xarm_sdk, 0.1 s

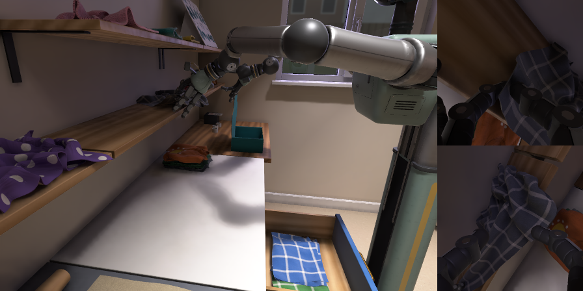R 688 -192 1163, 94 1 -34, -29 -51 -81, 45, tips 0 -32 145, 23 102 129, 0 30 146, -23 100 131. L 800 103 1132, 82 -5 -57, 36 -73 58, 0, tips 0 8 144, 23 -77 145, 0 -5 147, -23 -83 144. Base. Camera 467 1028 1268, 17 -93 -32, -98 -19 2
right.set_servo_cartesian([687.7, -192.4, 1162.8, -112.8, -28.2, -77.9])
right.set_gripper_position(301)
right.move_thumb(0.0, -32.0, 144.8)
right.move_index(23.0, 102.3, 129.2)
right.move_middle(0.0, 30.3, 146.5)
right.move_ring(-23.0, 100.4, 131.1)
left.set_servo_cartesian([800.4, 103.0, 1131.7, 134.3, -35.6, 56.7])
left.set_gripper_position(0)
left.move_thumb(0.0, 8.4, 144.3)
left.move_index(23.0, -77.4, 145.3)
left.move_middle(0.0, -5.5, 147.4)
left.move_ring(-23.0, -82.9, 143.7)
base.move(0.0, 0.0, 0.0)

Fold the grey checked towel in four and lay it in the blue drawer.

right.set_gripper_position(300)
right.move_thumb(0.0, -32.3, 144.9)
right.move_index(23.0, 102.2, 129.2)
right.move_middle(0.0, 30.0, 146.4)
right.move_ring(-23.0, 103.6, 128.1)
left.set_servo_cartesian([806.6, 121.7, 1133.1, 143.8, -37.4, 48.6])
left.move_thumb(0.0, -23.7, 122.7)
left.move_index(23.0, -77.3, 145.4)
left.move_middle(0.0, 41.6, 106.7)
left.move_ring(-23.0, -88.2, 139.8)
base.move(0.2, 0.0, 0.0)
